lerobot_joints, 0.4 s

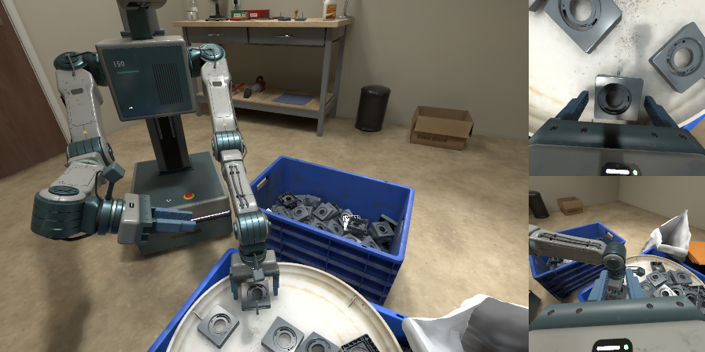R joints 63 -8 41 61 -92 96, 789 49 621, -3 91 -41, 99 10 13, 29. L joints 56 -4 31 -1 -78 -10, 807 178 342, 14 -3 -99, -23 -97 0, 96. Torso joints 309. Camera 1220 76 983, -80 26 -54, 32 95 -2
{"right_j1.pos": 63.1, "right_j2.pos": -8.2, "right_j3.pos": 40.8, "right_j4.pos": 61.4, "right_j5.pos": -91.8, "right_j6.pos": 95.9, "right_grip.pos": 26, "left_j1.pos": 55.6, "left_j2.pos": -4.4, "left_j3.pos": 30.6, "left_j4.pos": -1.2, "left_j5.pos": -78.1, "left_j6.pos": -9.6, "left_grip.pos": 87, "t1.pos": 309.0}

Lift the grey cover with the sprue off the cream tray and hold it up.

{"right_j1.pos": 63.1, "right_j2.pos": -8.2, "right_j3.pos": 40.7, "right_j4.pos": 61.4, "right_j5.pos": -91.8, "right_j6.pos": 95.9, "right_grip.pos": 26, "left_j1.pos": 55.7, "left_j2.pos": -4.4, "left_j3.pos": 30.5, "left_j4.pos": -1.3, "left_j5.pos": -78.0, "left_j6.pos": -9.6, "left_grip.pos": 55, "t1.pos": 309.0}
